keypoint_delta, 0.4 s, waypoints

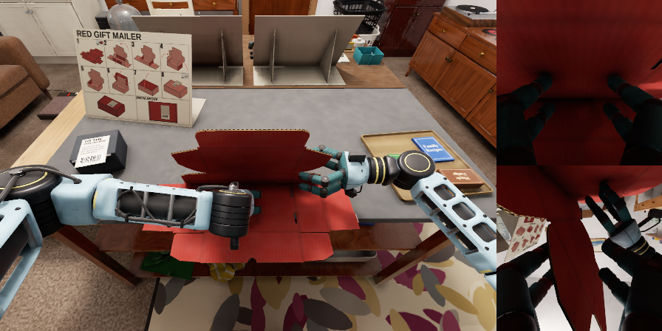R 133 408 345, -97 17 15, -16 -4 -99, 50, tips 18 -33 131, 19 33 131, -19 33 131, -19 -33 131. L -29 502 322, 0 79 61, -100 0 0, 62, tips 19 40 131, 19 -39 132, -19 -38 131, -19 39 131. Base. Head 0 49. Camera 1311, 0 75 66, 100 0 0

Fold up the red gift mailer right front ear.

R500519469500479503500499512t500503499i500500500m500500500r500500500 L500511502505499499496499499t501494500i500497500m500500500r500501500 B500500500
